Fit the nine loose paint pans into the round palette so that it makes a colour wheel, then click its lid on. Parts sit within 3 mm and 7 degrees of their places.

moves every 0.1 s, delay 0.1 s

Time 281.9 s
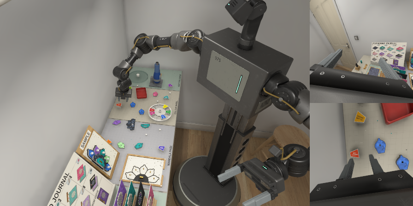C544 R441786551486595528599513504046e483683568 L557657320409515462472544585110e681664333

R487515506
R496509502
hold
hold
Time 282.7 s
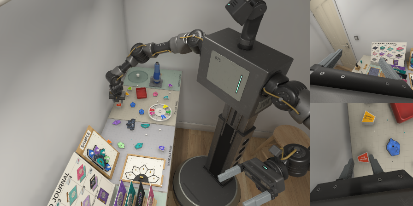C544 R433793554491593536599510499046e479690555 L557657320409515462472544585110e681664333

R500516499
R500515499
R500512499
R501508501
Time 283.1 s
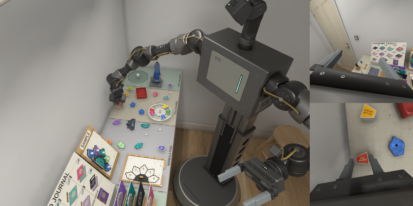C544 R433799554491593536600510499046e480694551 L557657320409515462472544585110e681664333

hold
R500501500
hold
hold
R500500500
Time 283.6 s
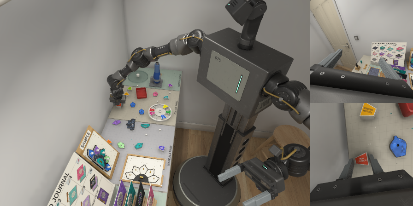C544 R433800554491593536599510499046e480695550 L557657320409515462472544585110e681664333

R500500500500500500482
hold
hold
hold
hold
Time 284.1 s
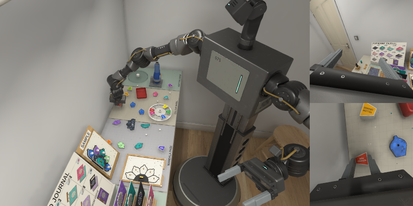C544 R433800554491593536599510499036e480695550 L557657320409515462472544585110e681664333

hold
R501496500
R503489500500499500500
R508479499498491499500
R516470498494480498500
R524467498493470498500
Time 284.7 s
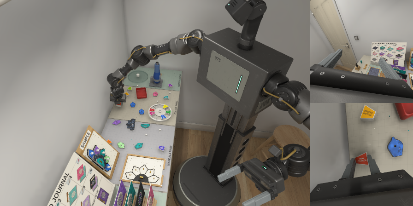C544 R435796553490593535599510504036e480691555 L557657320409515462472544585110e681664333

R530471497493466498500
R533479496494464499500
R534487495497463500500
R533494494500463501500
